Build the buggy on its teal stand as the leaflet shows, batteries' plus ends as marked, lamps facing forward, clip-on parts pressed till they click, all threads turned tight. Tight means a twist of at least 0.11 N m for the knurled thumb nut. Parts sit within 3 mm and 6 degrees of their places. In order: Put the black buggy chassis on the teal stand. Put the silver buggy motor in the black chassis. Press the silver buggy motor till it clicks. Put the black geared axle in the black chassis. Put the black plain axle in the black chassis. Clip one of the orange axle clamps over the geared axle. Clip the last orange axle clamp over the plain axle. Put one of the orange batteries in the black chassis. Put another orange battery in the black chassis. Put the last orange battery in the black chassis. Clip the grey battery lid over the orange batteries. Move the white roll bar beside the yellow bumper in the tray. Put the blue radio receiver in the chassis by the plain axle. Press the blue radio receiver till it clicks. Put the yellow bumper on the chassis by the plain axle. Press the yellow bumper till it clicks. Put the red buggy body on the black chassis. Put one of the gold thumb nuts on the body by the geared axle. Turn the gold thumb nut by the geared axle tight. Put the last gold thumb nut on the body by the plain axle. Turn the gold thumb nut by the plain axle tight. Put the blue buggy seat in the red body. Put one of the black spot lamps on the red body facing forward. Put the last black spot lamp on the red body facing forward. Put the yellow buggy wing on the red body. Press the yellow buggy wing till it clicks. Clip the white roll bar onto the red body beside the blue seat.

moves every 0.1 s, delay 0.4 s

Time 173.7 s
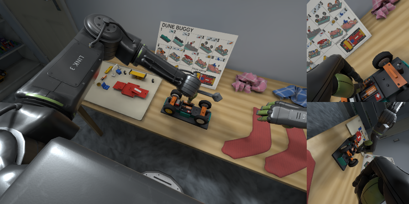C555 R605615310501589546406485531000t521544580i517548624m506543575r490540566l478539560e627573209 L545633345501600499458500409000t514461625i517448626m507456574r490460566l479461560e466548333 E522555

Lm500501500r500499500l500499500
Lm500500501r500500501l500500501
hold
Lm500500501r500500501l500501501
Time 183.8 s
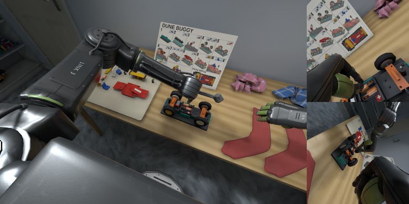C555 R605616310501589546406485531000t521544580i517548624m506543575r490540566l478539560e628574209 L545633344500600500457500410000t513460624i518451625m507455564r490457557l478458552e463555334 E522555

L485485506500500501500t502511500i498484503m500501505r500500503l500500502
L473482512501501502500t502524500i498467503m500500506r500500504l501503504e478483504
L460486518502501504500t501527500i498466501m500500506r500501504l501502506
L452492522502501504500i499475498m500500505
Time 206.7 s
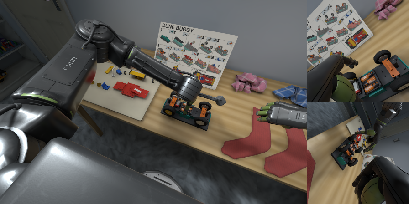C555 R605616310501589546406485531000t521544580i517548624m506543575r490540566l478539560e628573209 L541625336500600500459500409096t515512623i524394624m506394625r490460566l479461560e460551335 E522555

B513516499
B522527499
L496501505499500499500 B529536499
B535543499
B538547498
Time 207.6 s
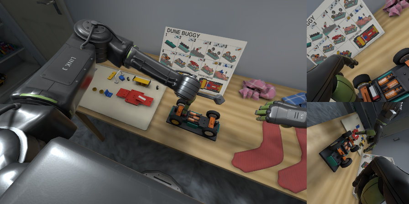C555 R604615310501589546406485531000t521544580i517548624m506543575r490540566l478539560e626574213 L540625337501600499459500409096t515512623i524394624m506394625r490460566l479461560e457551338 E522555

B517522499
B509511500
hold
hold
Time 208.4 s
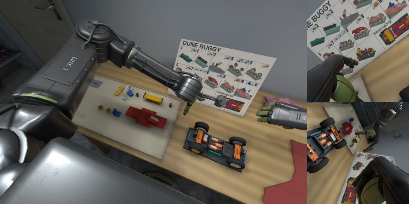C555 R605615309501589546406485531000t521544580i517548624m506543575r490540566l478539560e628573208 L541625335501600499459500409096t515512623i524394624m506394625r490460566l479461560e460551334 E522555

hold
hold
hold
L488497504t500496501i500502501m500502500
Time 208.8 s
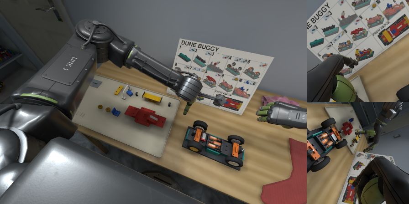C555 R605616310501589546406485531000t521544580i517548624m506543575r490540566l478539560e628573209 L541625336500600499459500409096t515512623i524394624m506394625r490460566l479461560e460551334 E522555

L474495510t500483501i500512501m500512500
L461497516t500484501
L454501519t500487500i500512500m500512500e455495499
L451503520500499500500t500488500i500511500m500512500e452494496
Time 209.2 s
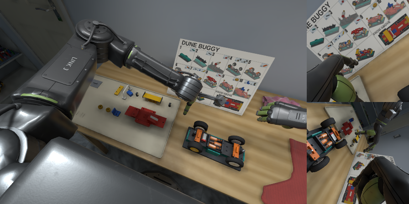C555 R605616310501589546406485531000t521544580i517548624m506543575r490540566l478539560e628573209 L541625336500600499459500409096t515512623i524394624m506394625r490460566l479461560e458551335 E522555

L451503520t500485500i500512500m500512500e452498493
Re500502501 L451503520t500484500i500512500m500512500e452499489
L451502521t500488500i500511500m500512500e454497486
L451505520t500491500i500512500m500512500e457500484
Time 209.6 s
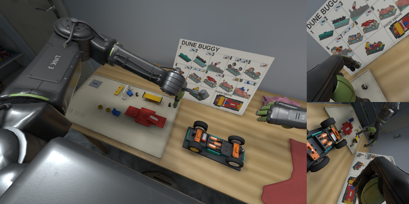C555 R605616310501589546406485531000t521544580i517548624m506543575r490540566l478539560e628573209 L522625344501600499459500409069t515494624i524410625m506409625r490460566l479461560e439549334 E522555

L451502520500499500500t500492500i500512500m500512500e458499481
L450504521t500492500i500512500m500512500e460500479
L451505520t500498499i500502499m500502499l500500499e463500478
L452502520t500498500i500504500m500504500l501500500e466499477
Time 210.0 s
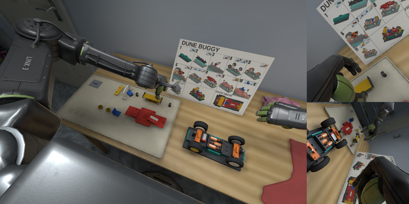C555 R605616310501589546406485531000t521544580i517548624m506543575r490540566l478539560e628573209 L501627354501600499459500409038t515477624i524425626m506424625r490460566l479461560e419548328 E522555

L451504520t500498499m500502499e470500477
L451505520500499500500t501493499i500505499m500505499r500500498l500500498e472506477
L452503520t500499500i500501500m500501500r500500501l499500500
L451504520t500497500i500502500m500502500r500500499l500500499
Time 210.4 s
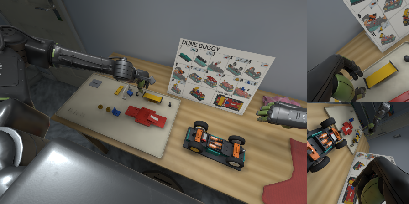C555 R605615310501589546406485531000t521544580i517548624m506543575r490540566l478539560e628573209 L483628362501600499460500408023t515471624i524434625m506433625r490460566l478461559e403548319 E522555

L452504521t500502500i500500501m500499500r500500501l500500501
L452504520t500496499i500503499m500502499r500500499l501500499
L452504520501499501500t500502501i500499500m500500501r500500501l500500501
L451504520m500500501
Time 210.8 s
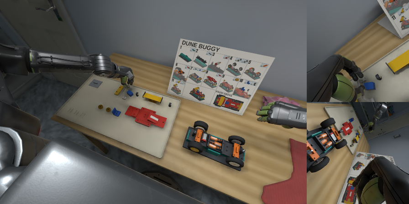C555 R606615310501589546406485531000t521544580i517548624m506543575r490540566l478539560e628573209 L463630371501600499461499408016t515468624i524437625m506436625r490460565l478461559e392550309 E522555

L451504520l500500501
L452504520500500500500
L452505520
L455505518
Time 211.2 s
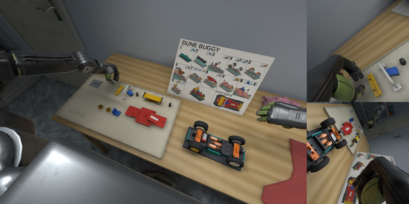C555 R606616310501589546406485531000t521544580i517548624m506543575r490540566l478539560e628573209 L442632380501600499462500408015t515468624i524438625m506437625r490460565l479461559e388551304 E522555

L459505517
L470507512
L481509507501499501500
L491506503
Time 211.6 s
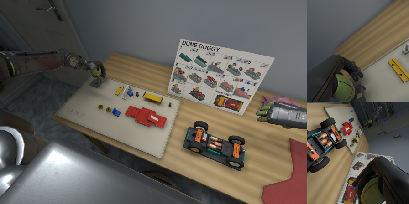C555 R606615310501589546406485531000t521544580i517548624m506543575r490540566l478539560e628573209 L421635389501600499462499407018t515470625i524437625m506437625r490460566l478461560e388552304 E522555

L498501500500500500500
L501499499
hold
hold
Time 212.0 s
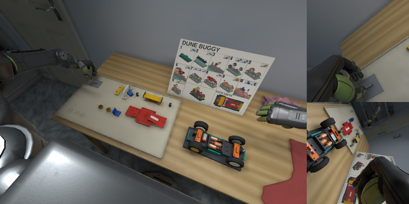C555 R606615310501589546406485531000t521544580i517548624m506543575r490540566l478539560e628573209 L409639394500600500463500407018t515470625i524437625m506437625r490460566l478461560e390555306 E522555

hold
hold
L501498499
L502498498
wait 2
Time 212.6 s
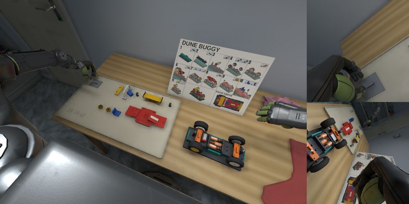C555 R606615310501589546406485531000t521544580i517548624m506543575r490540566l478539560e628573209 L410639394501600499463500407018t515470625i524437625m506437625r490460566l478461560e390556306 E522555

hold
L500507500
L500515500
L501519500
L501517500501500501500
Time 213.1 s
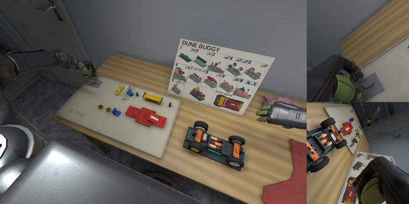C555 R606615310501589546406485531000t521544580i517548624m506543575r490540566l478539560e628573209 L410639394501600499463500407018t515470625i524437625m506437625r490460566l478461560e390555306 E522555

L501513500
L500509499
L500507499
L500507499
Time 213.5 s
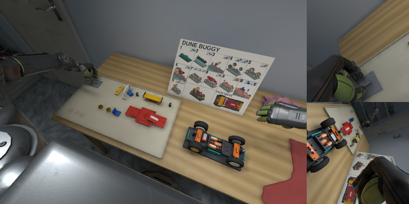C555 R606616310501589546406485531000t521544580i517548624m506543575r490540566l478539560e628573209 L410646394501600499463500407018t515470625i524437625m506437625r490460566l478461560e393559308 E522555

hold
hold
L500501499
Lt500494500i500505500m500505500
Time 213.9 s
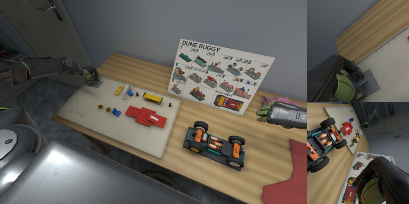C555 R606615310501589546406485531000t521544580i517548624m506543575r490540566l478539560e628573209 L410651395500600500463500407018t515470625i524437625m506437625r490460566l478461560e394562309 E522555

hold
L500501499500500500500t500493500i500505500m500505500
Lt500493500i500506500m500505500
Lt500493499i500505500m500505500
Lt500491499i500501500m500501500
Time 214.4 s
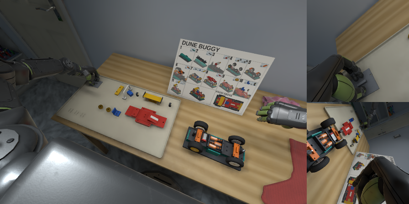C555 R606616310501589546406485531000t521544580i517548624m506543575r490540566l478539560e628574209 L410651395500600500463500407015t515469625i524439626m506439625r490460566l478461560e394562310 E522555

Lt500494498i499503499m500502499
Lt500491497i499504498m500503498r500500498l500500498
L500501498i499505498m500504498r500500497l501500497
L500498498i499506498m500505498
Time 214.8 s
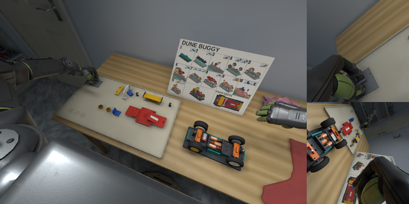C555 R606616310501589546406485531000t521544580i517548624m506543575r490540566l478539560e628574209 L410651395500600500463500407004t515463625i524444626m506444626r490460566l478461560e394562310 E522555

L500494498r500500497l501499497
L500488499t501492498r500500497
L500483499i499504499l500500498
L501479498t501491497r500500497l500500498
